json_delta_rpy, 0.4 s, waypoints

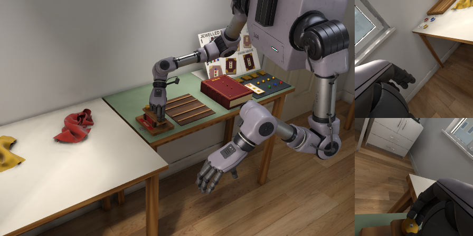R 334 -362 77, 2 5 -100, 37 93 6, 17, tips 10 30 123, 22 63 125, 5 62 125, -12 42 56, -28 39 51. L 370 290 272, 0 0 -100, -100 0 0, 96, tips 15 12 123, 26 -105 124, 5 -106 125, -16 -106 122, -40 -102 103. Base. Camera 796 1020 1039, -30 -78 -55, -94 34 4

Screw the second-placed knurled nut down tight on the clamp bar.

{"right": {"position": {"x": -0.6, "y": -0.5, "z": 0.0}, "rotation": {"roll": 0.0, "pitch": 0.0, "yaw": -6.4}, "grip": 0.02, "thumb": {"thumb_x": 12.0, "thumb_y": 25.0, "thumb_z": -10.0}, "index": {"index_x": -1.0, "index_y": -12.8, "index_z": -4.9}, "middle": {"middle_x": 0.0, "middle_y": -11.0, "middle_z": -4.9}, "ring": {"ring_x": 0.0, "ring_y": 0.5, "ring_z": -0.5}, "little": {"little_x": 0.1, "little_y": 0.5, "little_z": -0.3}}, "left": {"position": {"x": -0.1, "y": 0.1, "z": 0.0}, "thumb": {"thumb_x": 0.0, "thumb_y": -0.1, "thumb_z": 0.0}}, "base": {"forward": 0.1, "left": -0.2, "turn_left": 0.0}}
